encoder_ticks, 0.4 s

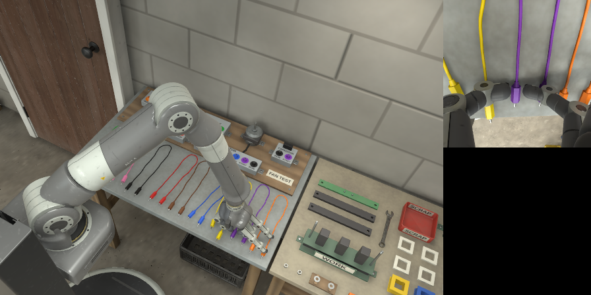R joints 35 52 -8 108 3 19 36, 432 -366 8, 0 -10 -99, 2 -99 10, 16, tips 0 -21 158, 30 124 157, 0 18 160, -30 124 157. Torso joints 844. Base. Camera -219 -559 1289, 59 25 -77, 46 -89 6
2447,2642,1952,3275,2087,2265,2461,16,0,-21,158,30,124,157,0,18,160,-30,124,157,844,0,0,2048

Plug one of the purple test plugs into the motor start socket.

2449,2642,1952,3278,2088,2262,2459,16,0,-21,158,30,124,158,0,19,159,-30,124,158,844,0,0,2048
